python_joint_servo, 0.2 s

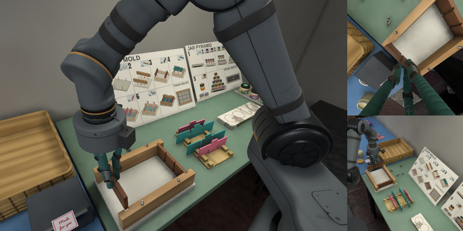R joints 39 -74 30 108 -13 49 -148, 473 105 110, 0 0 -100, -16 -99 0, 16. Torso joints 727. Base. Camera 163 255 539, 52 -64 -57, -74 -67 8
arm.servo_j([0.678, -1.292, 0.524, 1.889, -0.227, 0.851, -2.583])
arm.gripper.move(0.016)
torso.move(0.727)
base.move(0.000, 0.000, 0.000)

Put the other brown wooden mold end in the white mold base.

arm.servo_j([0.682, -1.296, 0.538, 1.895, -0.221, 0.828, -2.572])
arm.gripper.move(0.000)
